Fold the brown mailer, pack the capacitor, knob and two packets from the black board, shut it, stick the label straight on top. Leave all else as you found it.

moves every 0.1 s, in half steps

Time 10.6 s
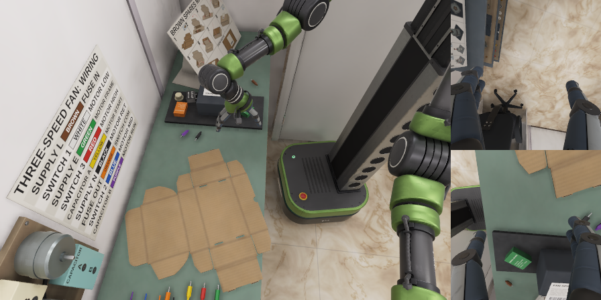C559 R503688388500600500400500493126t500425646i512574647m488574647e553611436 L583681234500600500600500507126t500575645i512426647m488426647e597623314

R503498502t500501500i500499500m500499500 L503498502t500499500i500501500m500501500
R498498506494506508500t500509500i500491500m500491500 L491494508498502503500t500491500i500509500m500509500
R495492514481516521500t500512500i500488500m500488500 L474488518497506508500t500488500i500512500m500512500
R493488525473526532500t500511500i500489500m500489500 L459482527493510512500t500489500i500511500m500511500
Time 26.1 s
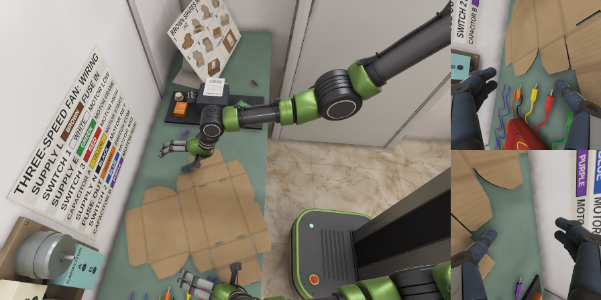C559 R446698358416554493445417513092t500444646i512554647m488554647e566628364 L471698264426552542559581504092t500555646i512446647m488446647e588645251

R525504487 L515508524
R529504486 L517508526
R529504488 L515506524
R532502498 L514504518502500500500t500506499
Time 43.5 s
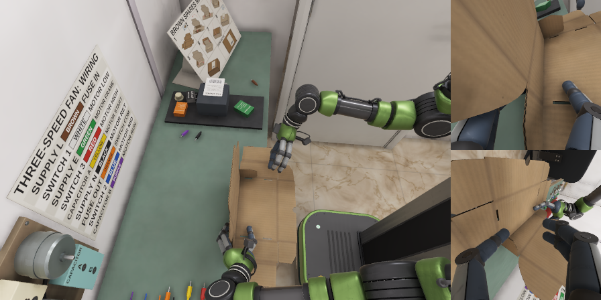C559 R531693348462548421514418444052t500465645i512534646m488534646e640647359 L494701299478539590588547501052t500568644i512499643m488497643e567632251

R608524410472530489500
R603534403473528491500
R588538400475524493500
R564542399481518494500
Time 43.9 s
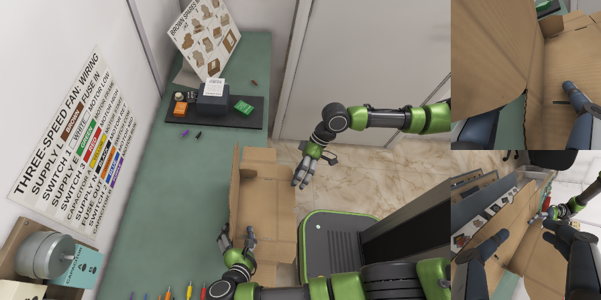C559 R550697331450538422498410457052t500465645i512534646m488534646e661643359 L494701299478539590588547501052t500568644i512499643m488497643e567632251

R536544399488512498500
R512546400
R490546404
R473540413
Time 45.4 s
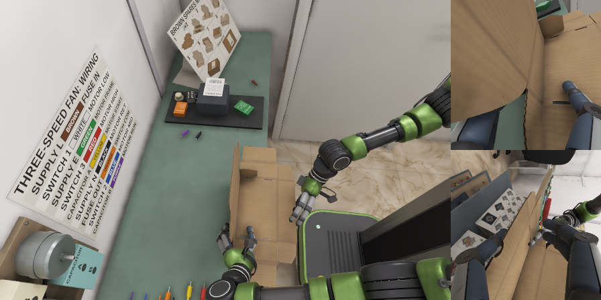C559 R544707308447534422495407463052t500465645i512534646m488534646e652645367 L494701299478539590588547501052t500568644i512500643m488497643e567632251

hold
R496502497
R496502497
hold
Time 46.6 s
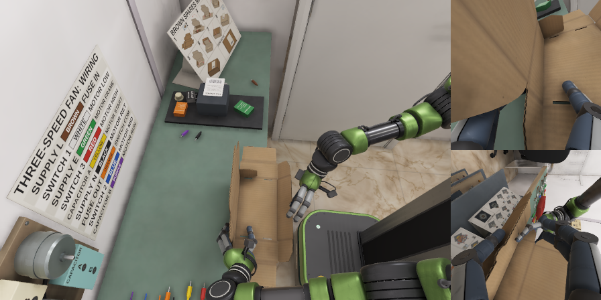C559 R540695308447534422495407463059t500458646i512534646m488534646e651646367 L494701299478539590588547501052t500568644i512500643m488497643e567632251

R418466504511500493500t500510499
R411486501521500487500t500511499
R413506497528500482500t500511499
R423522494530500482500
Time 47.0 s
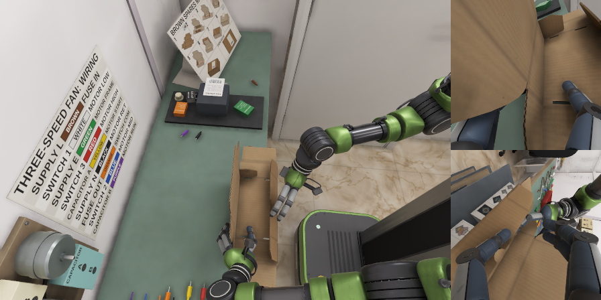C559 R529693308450544426489411455050t500467645i512534646m488534646e638647363 L494701299478539589588548501052t500568644i512500643m488497643e567632251

R445522495524500485500
R467516496t500499500
R484510498510500497500t500496501
Rt500493502
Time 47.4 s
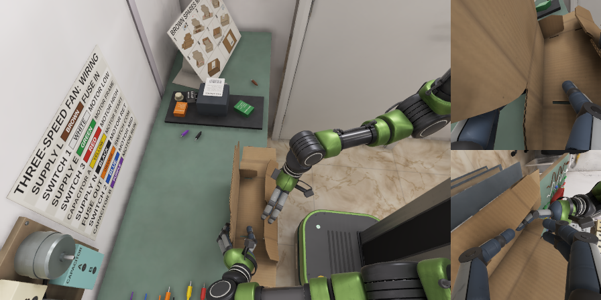C559 R523695308453555431483418446043t500474643i512534646m488534646e629648361 L494701299478539590588548501052t500568644i512500643m488497643e567632251

Rt500490502
Rt500488503
Rt500487503
R494504499498500502500t500485503
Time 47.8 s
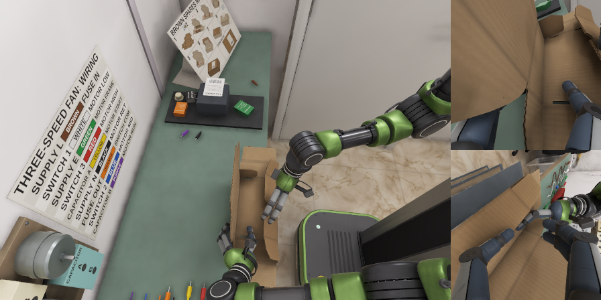C559 R523695308453555431483418445044t500473644i512534646m488534646e628648360 L494701299478539590588548501052t500568644i512500643m488497643e567632251

R514494500487500510500t500484502
R541484503476500517500t500483502
R573486503470500520500t500484501
R592490507470500520500t500488501
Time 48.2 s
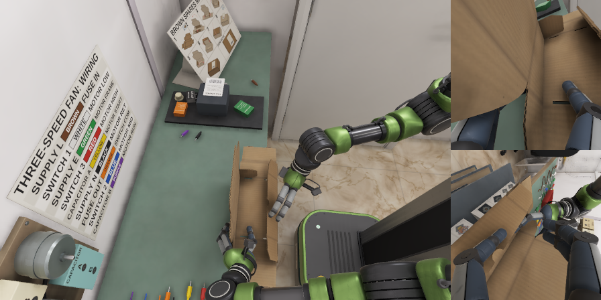C559 R530693308449543425490411456059t500458646i512534646m488534646e637648363 L494701299478539590588547501052t500568644i512500643m488497643e567632251

R589500535478500515500
R573506569487500510500t500498500
R551506602t500506499
R535508623500500502500t500509499
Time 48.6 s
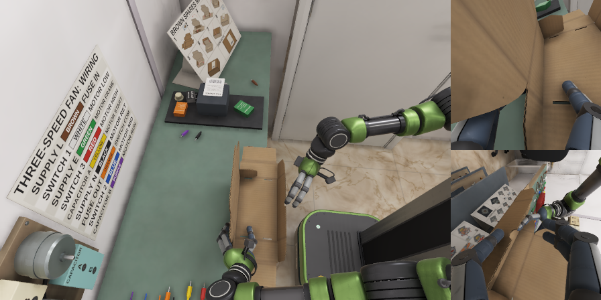C559 R541693320447535422495408462060t500457646i512534646m488534646e653645364 L494701299478539590588547501052t500568644i512500643m488497643e567632251

R524512630512496502500t500509499
R520520630529492502500
R514530627549488504500
R510538616563486504500
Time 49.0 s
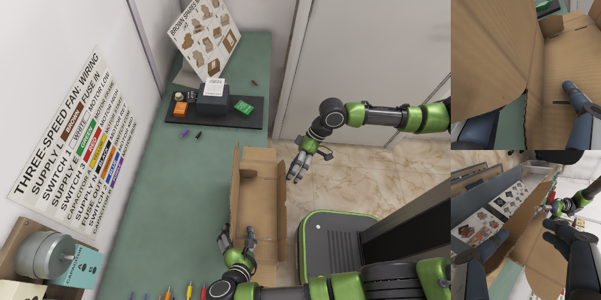C559 R545696341450546427499415447053t500464645i512534646m488534646e657644358 L494701299478539590588547501052t500568644i512500643m488497643e567632251

R504532582553488503500
hold
R498508518516498500500
hold
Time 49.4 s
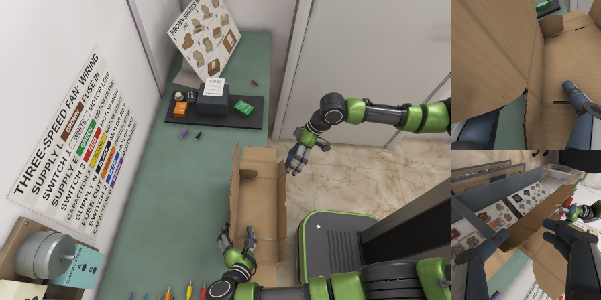C559 R546699349452558434503426433053t500464645i512534646m488534646e656644357 L494701299478539590588547501052t500568644i512500643m488497643e567632251

hold
hold
R468492500501496496500
R435484498501492494500
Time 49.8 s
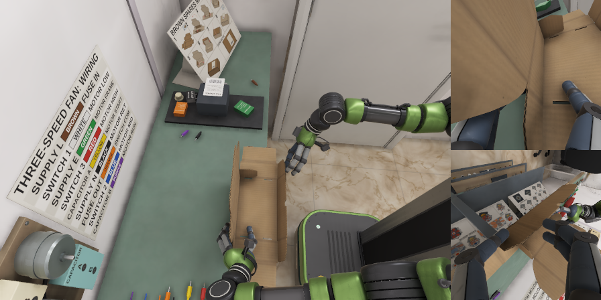C559 R544699350453559434503427432053t500464645i512534646m488534646e655645357 L494701299478539590588547501052t500568644i512500643m488497643e567632251

R412478487501490490500
R407478469501488488500
R419484446500486482500
R433492428497486478500
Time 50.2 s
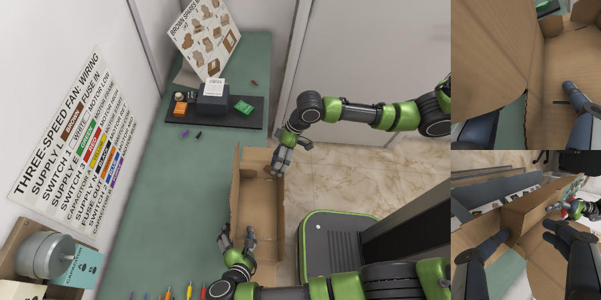C559 R530696345462562431502426432053t500464645i512534646m488534646e639647361 L494701299478539590588547501052t500568644i512500643m488497643e567632251

R457500413496484470500
R480508408493482463500t500501500
R508516416495482460500
R526520430498484464500
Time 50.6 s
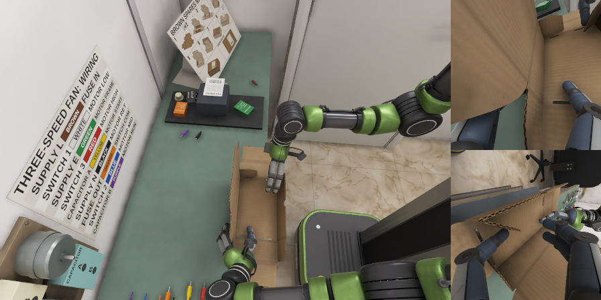C559 R527697332478565427494425434053t500464645i512534646m488534646e624647362 L494701299478539590588547501052t500568644i512500643m488497643e567632251

R528518452499490472500
hold
R495498507500502504500
R474486537501508522500
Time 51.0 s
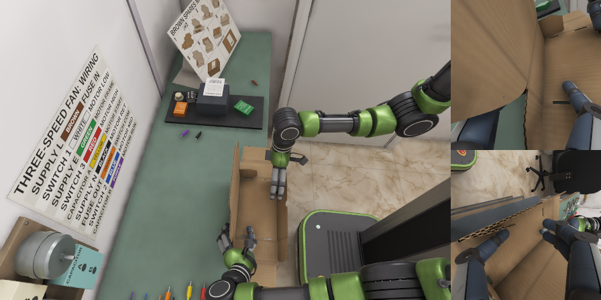C559 R530699328487567427490425434052t500465645i512534646m488534646e621647361 L494701299478539590588547501052t500568644i512500643m488497643e567632251

R475480572505514538500
R486480595503520542500
R502484596496536529500
R509486588481552510500
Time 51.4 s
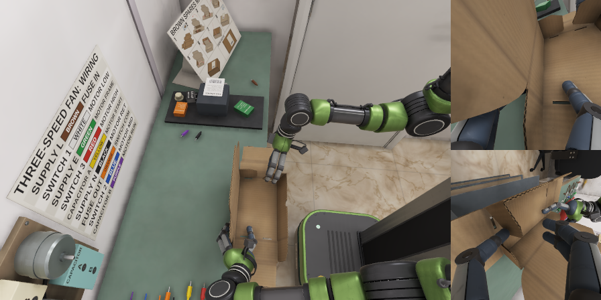C559 R528696342465562430495424436052t500465645i512534646m488534646e630648362 L494701299478539590588547501052t500568644i512500643m488497643e567632251

R513490571469564492500
R511492557459568479500
R510494549454570471500
R508494545452570468500
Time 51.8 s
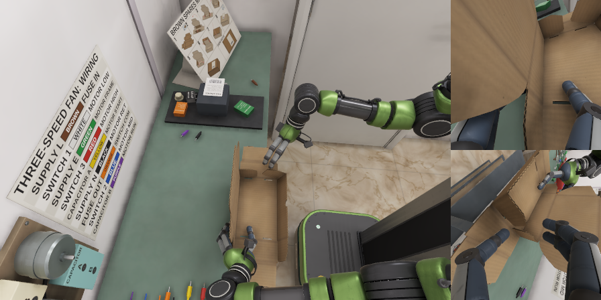C559 R529694352445551434466414461052t500465645i512534646m488534646e637648360 L494701299478539590588547501052t500568644i512500643m488497643e567632251

R508494545452570468500
R509494541454566467500
R506496530467548476500
hold
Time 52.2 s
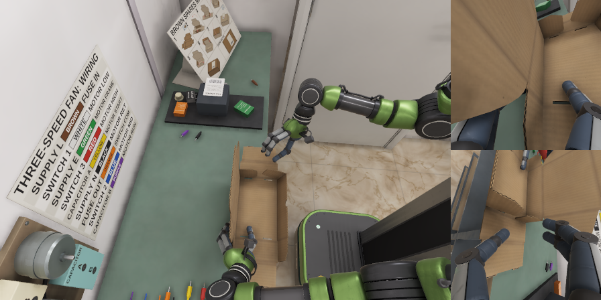C559 R530693359432547444445416496052t500465645i512534646m488534646e639647359 L494701299478539590588547501052t500568644i512500643m488497643e567632251

hold
hold
hold
hold
R511514511473522493500t500505500i500495500m500495500
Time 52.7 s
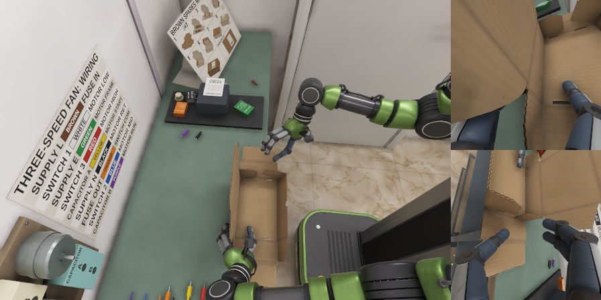C559 R530693359431547445444417499052t500465645i512534646m488534646e639647359 L494701299478539590588547501052t500568644i512500643m488497643e567632251

R523526521444544485500
R534536530421562480500t500505500
R536538534410568477500i500498500m500498500
R537540536406566475500t500510498i500492499m500492499
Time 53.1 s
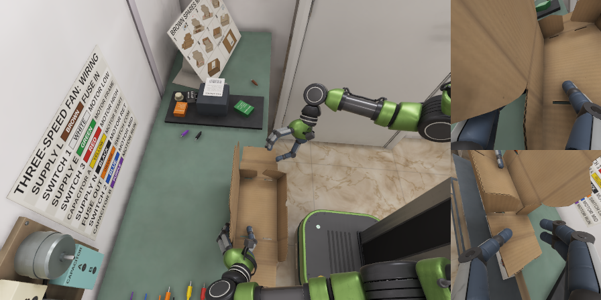C559 R535697364420535451443431544043t500470645i512530646m488530646e641647356 L494701299478539590588547501052t500568644i512500643m488497643e567632251

R535540536404562474500t500504500i500497500m500497500
R534540534400556474500t500510498i500492499m500492499
R532540534399554478500t500496501i500502501m500502501
R532540534399554480500
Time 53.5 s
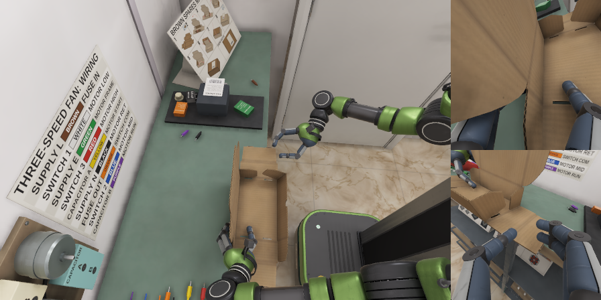C559 R540703370410523463458476588029t500478644i512524646m488524646e640647354 L494701299478539590588547501052t500568644i512500643m488497643e567632251

R532542534401554484500
R530554529411556485500i500502500m500502500
R523568519426556485500
R502578502452546486500
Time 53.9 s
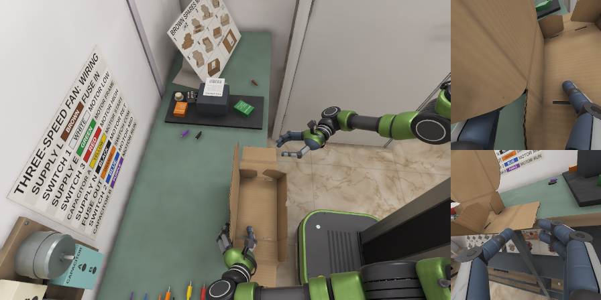C559 R545711375403517482487527595039t500472645i512528647m488528647e638647355 L494701299478539590588547501052t500568644i512500643m488497643e567632251

R478576489476530489500
R455556481493516493500
R443528483
R450502488506502501500
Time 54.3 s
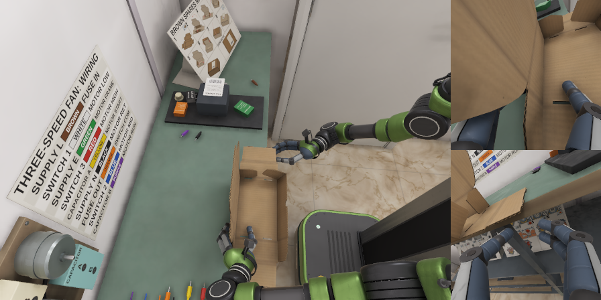C559 R540721374402520493501537593039t500471645i512528647m488528647e634648360 L494701299478539590588547501052t500568644i512500643m488497643e567632251

R463480495513498506500
R478458499528496517500
R486438500543492523500
R489420493553490522500
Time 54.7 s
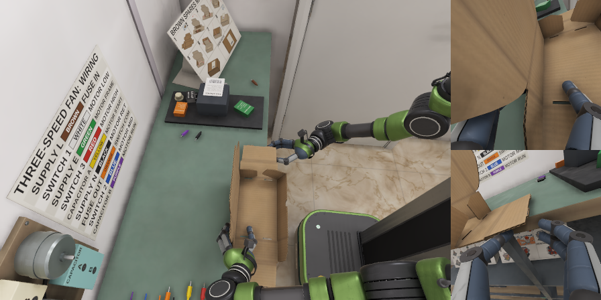C559 R535717374401516494499528596039t500471645i512528647m488528647e635648359 L494701299478539590588547501052t500568644i512500643m488497643e567632251

R486408486558486515500
R482406472554472509500
R477408461549460502500t500499500
R475416449541456491500
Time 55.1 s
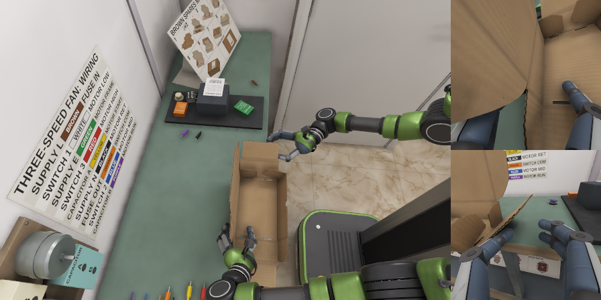C559 R533701370402510484484494598039t500472645i512528647m488528647e643647354 L494701299478539590588547501052t500568644i512500643m488497643e567632251

R476426438532460480500
R480446438506478469500
R485466441479496460500
R488486449456514455500
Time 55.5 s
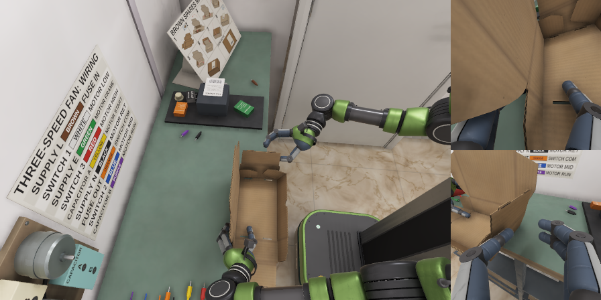C559 R530692361408526471467491594039t500471645i512528647m488528647e646646354 L494701299478539590588547501052t500568644i512500643m488497643e567632251

R489496457442526457500
R487506461434532470500
R485510464428534487500
R482514466427534509500
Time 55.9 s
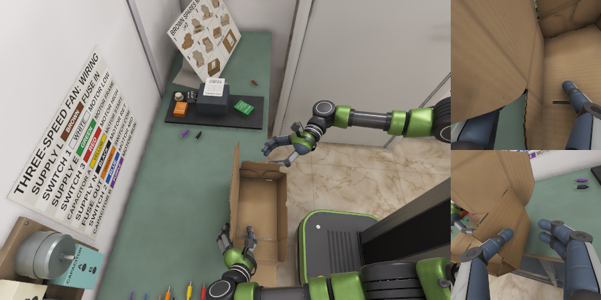C559 R528691354409533474483528594039t500471645i512528647m488528647e649646355 L494701299478539590588547501052t500568644i512500643m488497643e567632251

R478514468429536527500
R474518467430538537500
R471524465435540542500t500497501
R470526467457540544500t500496501
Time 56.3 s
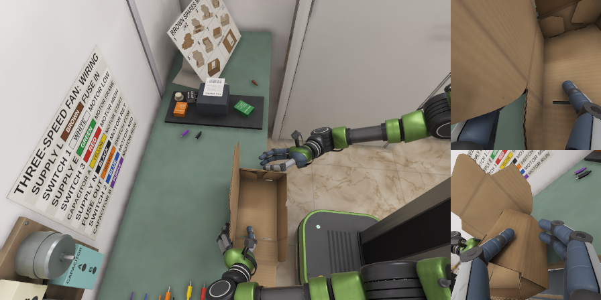C559 R524693349402508483491562578038t500473645i512528647m488528647e644647359 L494701299478539589588547501052t500568644i512500643m488497643e567632251

R468524470483540540500
R463518478505530528500
R458512485520518512500t500498501
R458510489534506498500
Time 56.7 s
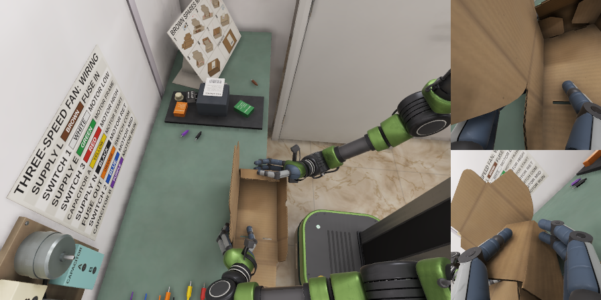C559 R519695346401490500493565576041t500469646i512528647m488528647e630648361 L494701299478539589588547501052t500568644i512500643m488497643e567632251

R458512489546500484500
R464520488550500464500t500501500 Lt500504499i500497501
R474526489544506446500t500502500 Lt500507497i500496501
R483522494531510454500 Lt500511496i500496501
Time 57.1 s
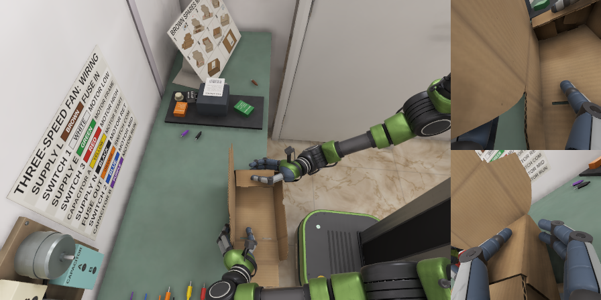C559 R515698344400502496498549587042t500469646i512528647m488528647e636648362 L494701298478540589588548500051t500565644i512496644m488497643e567632251

R492518499t500502500 Lt500520493i500500499
Rt500502500 Lt500525491i500506496
R492522501507504491500t500503500 Li500512493
Rt500504499
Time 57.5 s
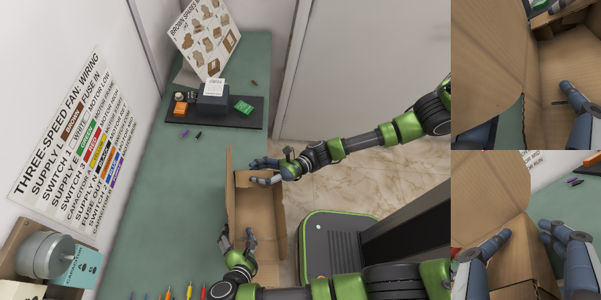C559 R515698344401516500507542590042t500468646i512528647m488528647e641647362 L494701298478539589587549500051t500564644i512493644m488497643e567632251

Rt500505499
hold
Rt500506500
Rt500506500
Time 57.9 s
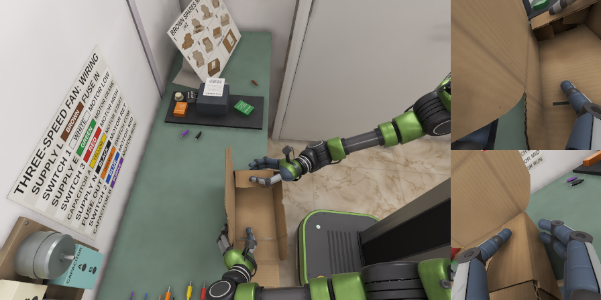C559 R515698344401517500508542590042t500468645i512528647m488528647e641647362 L494701298478540589587549500052t500565644i512495643m488497643e567632251

Rt500507500
hold
Rt500508500
hold
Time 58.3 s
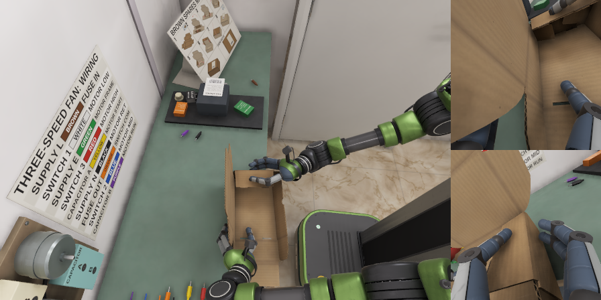C559 R515698344401517500508542590041t500469645i512528647m488528647e641647362 L494701298478540589587549500052t500565644i512495643m488497643e567632251

Rt500508500
Rt500508500
R492524501519502490500t500507500i500495500m500495500
R494526499540500479500t500506500
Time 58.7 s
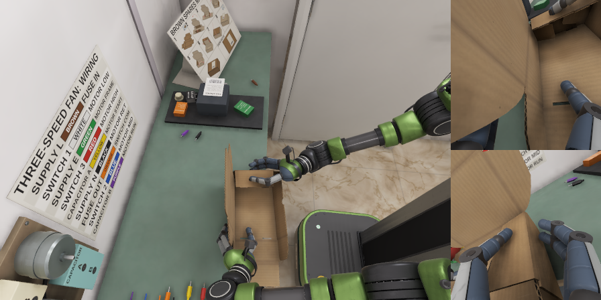C559 R515697344401517500507542590041t500470646i512528647m488528647e641647362 L494701298478540589587549500052t500565644i512495643m488497643e567632251

R494530499553498471500i500495500m500495500
R494536503556498465500i500497500m500497500
R495542505554500461500t500505500 Lt500510498i500504500
R493550505549502456500t500504499i500497499m500497499 Lt500515496i500506500
